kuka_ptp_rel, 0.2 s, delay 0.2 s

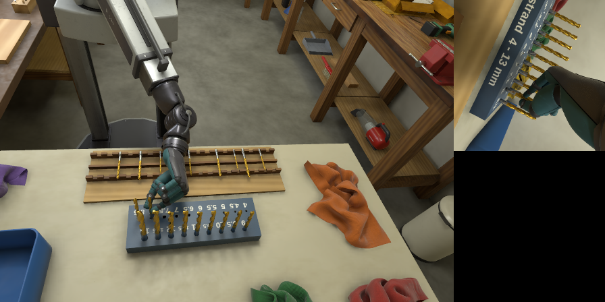R joints -25 62 41 -102 -39 37, 667 117 886, 58 -76 -29, 79 61 -2, 0, tips 21 37 123, 21 56 121, 6 29 74, -9 26 81, -17 28 71. Torso joints 705. Base. Camera 988 141 1468, -61 24 -75, 19 97 15

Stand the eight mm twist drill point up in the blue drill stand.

PTP_REL {A1 0.01, A2 -0.06, A3 0.7, A4 -0.07, A5 -0.01, A6 0.09}
GRIP(0.4)
